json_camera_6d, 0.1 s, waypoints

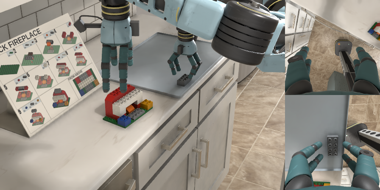R 160 -89 1734, 1 88 48, 86 23 -45, 49, tips 19 -33 131, 19 32 131, -19 34 131, -19 -33 131. L -54 -50 1028, 2 88 48, 8 -48 87, 112, tips 19 66 131, 19 -66 131, -19 -66 131, -19 66 131. Base. Camera 1726, -1 -88 -48
{"right": {"position": [0.160, -0.089, 1.734], "rotation": [0.505, -0.421, 0.754, 0.863, 0.235, -0.448], "gripper": 0.049, "thumb": [0.019, -0.033, 0.131], "index": [0.019, 0.032, 0.131], "middle": [-0.019, 0.034, 0.131], "ring": [-0.019, -0.033, 0.131]}, "left": {"position": [-0.054, -0.050, 1.028], "rotation": [-0.997, -0.026, 0.079, 0.081, -0.483, 0.872], "gripper": 0.112, "thumb": [0.019, 0.066, 0.131], "index": [0.019, -0.066, 0.131], "middle": [-0.019, -0.066, 0.131], "ring": [-0.019, 0.066, 0.131]}, "base": [0.000, 0.000, 0.000]}

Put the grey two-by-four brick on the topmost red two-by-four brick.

{"right": {"position": [0.160, -0.073, 1.742], "rotation": [0.491, -0.427, 0.759, 0.871, 0.231, -0.434], "gripper": 0.039, "thumb": [0.019, -0.029, 0.131], "index": [0.019, 0.028, 0.131], "middle": [-0.019, 0.029, 0.131], "ring": [-0.019, -0.029, 0.131]}, "left": {"position": [-0.054, -0.050, 1.028], "rotation": [-0.997, -0.026, 0.078, 0.081, -0.484, 0.871], "gripper": 0.112, "thumb": [0.019, 0.066, 0.131], "index": [0.019, -0.066, 0.131], "middle": [-0.019, -0.066, 0.131], "ring": [-0.019, 0.066, 0.131]}, "base": [0.000, 0.001, 0.000]}
